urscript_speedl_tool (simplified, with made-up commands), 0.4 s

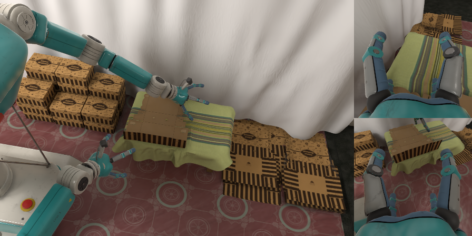R -143 927 564, 44 54 72, 41 60 -69, 126, tips 0 -73 123, 73 0 124, 0 72 123, -73 0 123. L 163 997 903, 85 50 14, 46 -61 -64, 126, tips 0 71 123, 71 0 123, 0 -85 117, -81 0 119. Camera 1263, 6 78 63, 100 -7 0

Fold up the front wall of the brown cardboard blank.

right: speedl(in_tool([0.000, 0.000, 0.000, 0.00, 0.00, 0.00]), a=5)
right: rq_move(0)
right: set_thumb([0.000, 0.000, 0.000])
right: set_index([0.000, 0.000, 0.000])
right: set_middle([0.000, 0.000, 0.000])
right: set_ring([0.000, 0.000, 0.000])
left: speedl(in_tool([0.002, 0.099, -0.179, -0.30, 0.07, 0.08]), a=5)
left: rq_move(0)
left: set_thumb([0.000, 0.004, -0.001])
left: set_index([0.000, 0.000, 0.000])
left: set_middle([0.000, 0.038, 0.018])
left: set_ring([0.028, 0.000, 0.014])
